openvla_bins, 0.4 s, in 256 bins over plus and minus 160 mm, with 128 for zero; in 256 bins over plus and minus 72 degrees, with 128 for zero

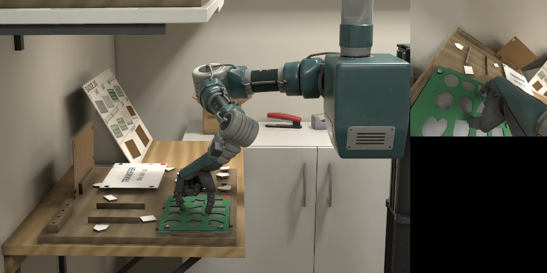R -24 167 1625, 1 97 23, -94 -7 34, 33, tips 17 13 124, 15 79 125, 7 44 69, -10 42 59, -21 40 54. Base. Camera 571, -1 -97 -23

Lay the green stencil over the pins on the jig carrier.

128 128 128 128 128 128 107 128 126 128 128 129 128 128 127 130 128 128 130 128 128 129 128 128 128
